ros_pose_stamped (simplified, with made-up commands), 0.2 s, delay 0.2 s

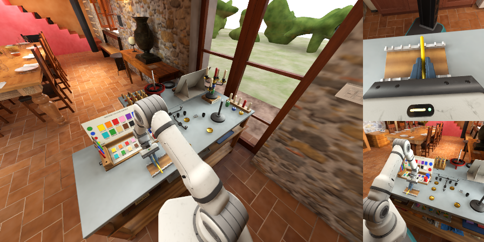R 397 239 24, -61 -35 -71, -50 87 0, 9. Base. Camera 6 138 745, 72 -11 -68, -15 -99 0
pose: {position: {x: 0.3974, y: 0.2392, z: 0.0243}, orientation: {x: 0.236, y: -0.894, z: 0.100, w: 0.368}}
gripper: {position: 0.0086}
base: {forward: 0.0000, left: 0.0000, turn_left: 0.000}

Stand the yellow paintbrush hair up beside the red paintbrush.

pose: {position: {x: 0.3975, y: 0.2402, z: 0.0342}, orientation: {x: 0.237, y: -0.900, z: 0.097, w: 0.354}}
gripper: {position: 0.0000}
